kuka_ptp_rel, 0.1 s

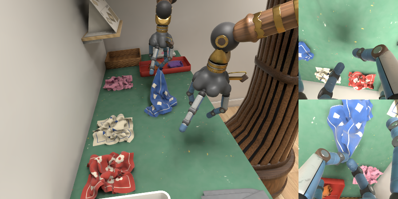R joints 27 71 -98 107 61 -87 109, 620 10 221, 16 0 -99, 89 -44 14, 0, tips 0 -12 175, 116 0 177, 0 7 173, -116 0 177. L joints 87 89 -117 121 76 -56 -8, 507 451 199, 15 -15 -98, -70 68 -21, 35, tips 0 27 179, 146 0 157, 0 -27 179, -146 0 158. Torso joints 478. Base. Camera 706 1048 644, -1 -85 -52, -99 7 -10

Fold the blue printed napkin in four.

R: PTP_REL {A1 0.89, A2 0.02, A3 -0.91, A4 0.01, A5 -0.10, A6 0.77, A7 -2.46}
L: GRIP(34.7)
